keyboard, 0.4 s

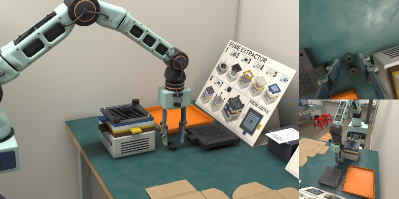R 88 760 1493, 0 100 0, -94 0 -34, 46. Base. Camera 806, 0 38 92, 100 -1 0

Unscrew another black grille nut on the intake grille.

> r47 e38
